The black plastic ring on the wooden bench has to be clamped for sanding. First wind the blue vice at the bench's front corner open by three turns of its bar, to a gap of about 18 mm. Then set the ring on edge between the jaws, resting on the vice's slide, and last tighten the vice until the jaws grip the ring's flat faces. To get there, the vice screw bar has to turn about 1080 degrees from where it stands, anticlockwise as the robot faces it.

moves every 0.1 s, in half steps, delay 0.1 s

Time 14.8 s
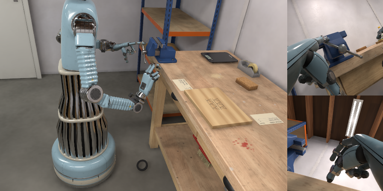C532 R531656568572500569500400500038t516562627i525617627m507616627r491563572l480561562e446660503 L493661632558573465424564508093t516477626i533297589m506437569r491441562l479443557e365645655

L491552524i491506509
Li491506508
Li495503503
L497502501i501498498
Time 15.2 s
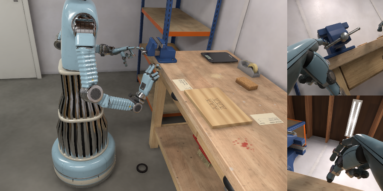C532 R531656568572500569500400500038t516562627i525617627m507616627r491563572l480561562e446660503 L492668635559573465423564506090t516477626i523303598m506437569r491442562l479443557e365648648

Li508495492
L498502499i509494491
Li506497495
Li500500501
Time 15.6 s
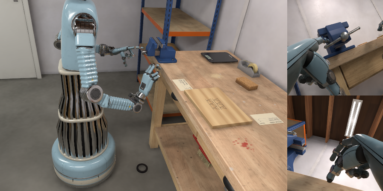C532 R531656568572500569500400500038t516562627i525617627m507616627r491563572l480561562e446660503 L492668635558573465423564505093t516477626i531297589m506437569r491442562l479443557e365648648

R501498498 Li498502503
hold
Li499501501
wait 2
R499508502495502507500
